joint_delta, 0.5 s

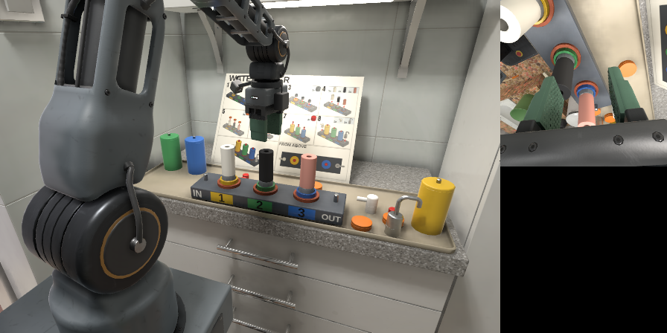R joints 9 13 102 0 65 -85, 482 -64 166, 0 0 -100, 97 -24 0, 52. Torso joints 404. Camera -133 -261 364, 85 33 -40, 36 -93 -2

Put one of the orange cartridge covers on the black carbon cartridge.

R602653339499507274500
